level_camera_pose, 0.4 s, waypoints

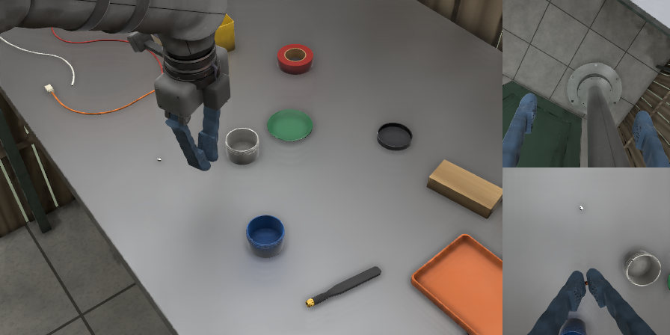R -86 648 619, 0 100 1, 51 -1 86, 3. L -399 429 366, 0 100 0, 84 0 -54, 124. Camera 713, -2 74 68, 100 3 0
R478662405500600501551499586003 L400607342500600500584500446124

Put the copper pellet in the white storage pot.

R491663420501600503572498570004
